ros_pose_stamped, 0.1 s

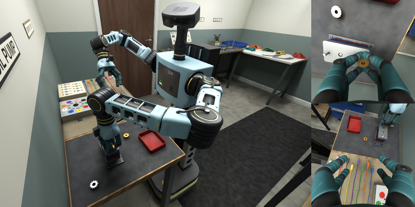R 406 -111 210, -1 58 -82, 97 19 12, 69, tips 19 -43 131, 19 43 131, -19 43 131, -19 -43 131. L 507 176 85, 0 0 -100, -22 97 0, 0, tips 19 5 131, 19 -5 131, -19 -5 131, -19 6 131. Base. Camera 570 584 546, -45 -71 -54, -86 51 5
right_pose: {position: {x: 0.4062, y: -0.1110, z: 0.2100}, orientation: {x: -0.593, y: -0.746, z: -0.235, w: 0.191}}
right_gripper: {position: 0.0692}
right_thumb: {thumb_x: 0.0186, thumb_y: -0.0426, thumb_z: 0.1312}
right_index: {index_x: 0.0186, index_y: 0.0427, index_z: 0.1315}
right_middle: {middle_x: -0.0186, middle_y: 0.0427, middle_z: 0.1315}
right_ring: {ring_x: -0.0186, ring_y: -0.0427, ring_z: 0.1315}
left_pose: {position: {x: 0.5072, y: 0.1764, z: 0.0846}, orientation: {x: -0.112, y: 0.994, z: 0.000, w: 0.000}}
left_gripper: {position: 0.0000}
left_thumb: {thumb_x: 0.0190, thumb_y: 0.0049, thumb_z: 0.1311}
left_index: {index_x: 0.0186, index_y: -0.0052, index_z: 0.1310}
left_middle: {middle_x: -0.0186, middle_y: -0.0049, middle_z: 0.1307}
left_ring: {ring_x: -0.0186, ring_y: 0.0056, ring_z: 0.1306}
base: {forward: 0.0000, left: 0.0000, turn_left: 0.000}

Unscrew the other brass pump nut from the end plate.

right_pose: {position: {x: 0.4065, y: -0.1110, z: 0.2098}, orientation: {x: -0.593, y: -0.746, z: -0.235, w: 0.191}}
right_gripper: {position: 0.0696}
right_thumb: {thumb_x: 0.0186, thumb_y: -0.0429, thumb_z: 0.1312}
right_index: {index_x: 0.0186, index_y: 0.0431, index_z: 0.1315}
right_middle: {middle_x: -0.0186, middle_y: 0.0431, middle_z: 0.1315}
right_ring: {ring_x: -0.0186, ring_y: -0.0431, ring_z: 0.1315}
left_pose: {position: {x: 0.5070, y: 0.1763, z: 0.0849}, orientation: {x: -0.208, y: 0.978, z: 0.000, w: 0.000}}
left_thumb: {thumb_x: 0.0182, thumb_y: -0.0111, thumb_z: 0.1222}
left_index: {index_x: 0.0186, index_y: 0.0186, index_z: 0.1168}
left_middle: {middle_x: -0.0186, middle_y: 0.0189, middle_z: 0.1165}
left_ring: {ring_x: -0.0186, ring_y: -0.0164, ring_z: 0.1174}
base: {forward: -0.0001, left: 0.0000, turn_left: 0.000}
